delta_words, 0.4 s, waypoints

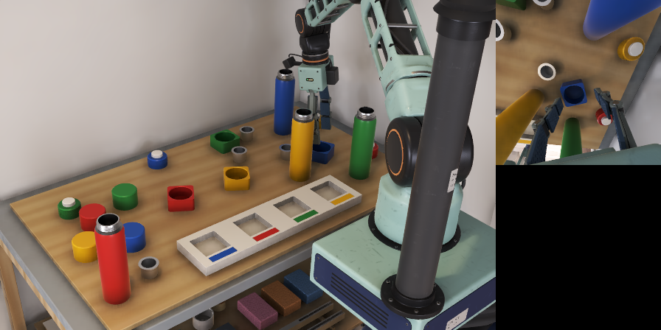R 194 779 1467, 13 99 -5, 42 -1 91, 75. Base. Camera 864, 1 52 86, 100 -1 0

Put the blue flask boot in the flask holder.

R left 10 down 8 near 15 tipnear 1 ccw 13 B500500500
